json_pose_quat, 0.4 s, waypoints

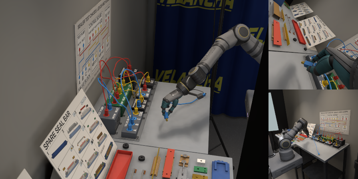R 554 318 107, 22 12 -97, 77 59 25, 3, tips 13 28 104, 13 50 105, 6 38 53. Base. Camera 434 1832 969, 16 -88 -44, -98 -19 3
{"arm": {"position": [0.554, 0.318, 0.107], "rotation": [0.075, 0.440, 0.889, 0.103], "gripper": 0.003, "thumb": [0.013, 0.028, 0.104], "index": [0.013, 0.050, 0.105], "middle": [0.006, 0.038, 0.053]}, "base": [0.000, 0.000, 0.000]}

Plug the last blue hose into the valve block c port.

{"arm": {"position": [0.622, 0.299, 0.128], "rotation": [0.202, 0.334, 0.920, 0.035], "gripper": 0.000, "thumb": [0.015, 0.048, 0.096], "index": [0.017, 0.029, 0.096]}}
